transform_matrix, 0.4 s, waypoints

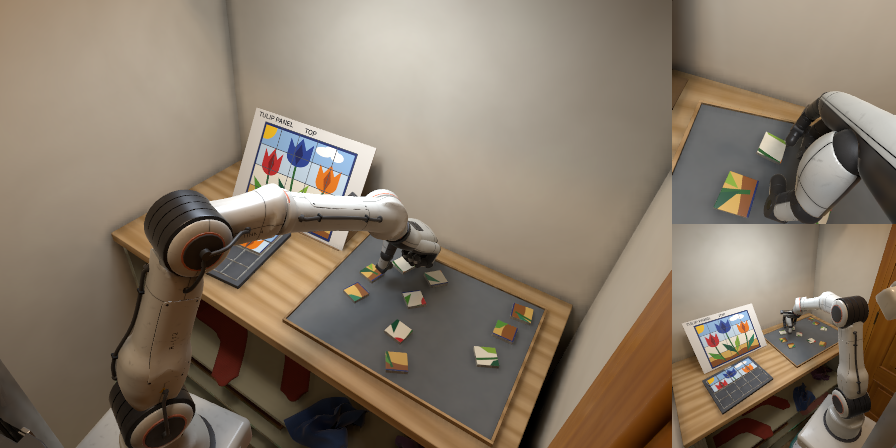R 647 -282 51, 8 12 -99, 84 -54 0, 30, tips 23 31 157, 23 102 158, 9 62 105, -14 57 94, -30 55 85. Base. Camera -213 -435 858, 73 28 -62, 39 -92 4
matrix: 0.539 0.839 0.075 0.647 0.829 -0.545 0.125 -0.282 0.145 -0.005 -0.989 0.051; gripper: 0.030; thumb: 0.023 0.031 0.157; index: 0.023 0.102 0.158; middle: 0.009 0.062 0.105; ring: -0.014 0.057 0.094; little: -0.030 0.055 0.085
base: 0.000 0.000 0.000

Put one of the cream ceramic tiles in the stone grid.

matrix: 0.773 0.626 0.101 0.673 0.622 -0.780 0.073 -0.372 0.125 0.007 -0.992 0.043; thumb: 0.022 0.030 0.156; little: -0.030 0.055 0.084
